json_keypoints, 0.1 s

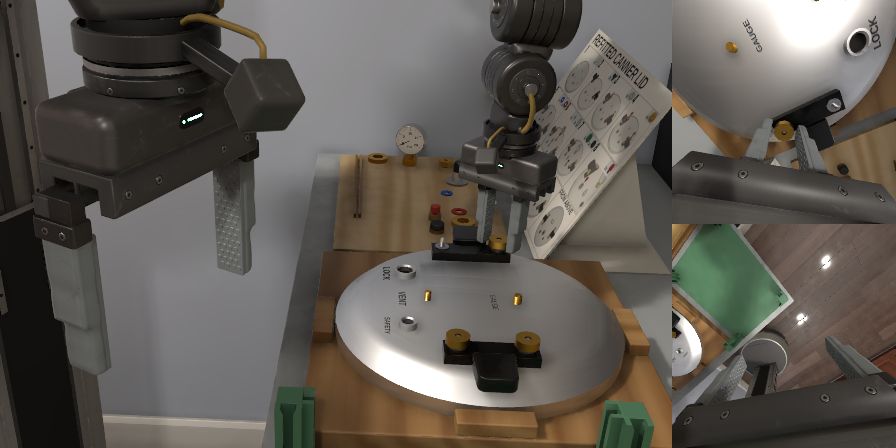R 502 -329 335, 0 0 -100, 0 -100 0, 110. L 492 298 104, 0 0 -100, -98 22 0, 33. Base. Camera 777 -625 567, -45 78 -43, 86 50 2
{"right": {"points": [502.5, -329.5, 455.2, 502.4, -264.4, 335.2, 502.4, -394.4, 335.1]}, "left": {"points": [492.3, 298.2, 224.3, 466.0, 304.0, 104.3, 517.8, 292.6, 104.2]}, "base": [0.0, 0.0, 0.000]}

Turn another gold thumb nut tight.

{"right": {"points": [502.4, -329.1, 455.3, 502.3, -264.1, 335.3, 502.3, -394.1, 335.3]}, "left": {"points": [492.5, 298.3, 224.1, 465.9, 302.8, 104.2, 518.2, 293.9, 104.0]}, "base": [0.1, 0.1, 0.000]}
